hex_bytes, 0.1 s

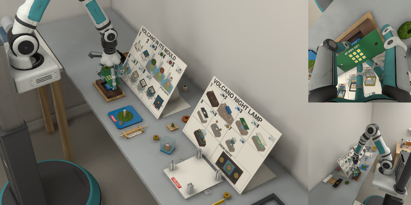R -207 1252 1715, 1 100 1, 87 -1 50, 51, tips 0 -47 147, 85 -28 147, 14 22 147, -15 22 147, -86 -27 147. Base. Camera 2196, 0 64 77, 100 0 0

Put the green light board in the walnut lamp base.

8087E982E800800800C5A800800800800800800800800800800800800800800800800800800
